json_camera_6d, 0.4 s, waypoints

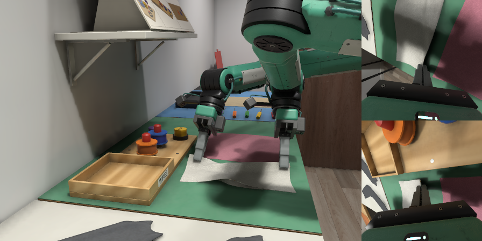R 45 92 827, -25 94 -22, 23 28 93, 3. L 247 103 775, -12 96 -25, 23 27 93, 2. Base. Camera 313, -2 -97 -24
{"right": {"position": [0.045, 0.092, 0.827], "rotation": [-0.939, -0.186, 0.288, 0.230, 0.281, 0.932], "gripper": 0.003}, "left": {"position": [0.247, 0.103, 0.775], "rotation": [-0.967, -0.052, 0.249, 0.226, 0.273, 0.935], "gripper": 0.002}, "base": [0.000, 0.000, 0.000]}

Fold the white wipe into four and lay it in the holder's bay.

{"right": {"position": [0.046, 0.085, 0.828], "rotation": [-0.939, -0.186, 0.288, 0.230, 0.282, 0.932], "gripper": 0.024}, "left": {"position": [0.247, 0.096, 0.776], "rotation": [-0.967, -0.053, 0.249, 0.226, 0.273, 0.935], "gripper": 0.024}, "base": [0.000, 0.000, 0.000]}
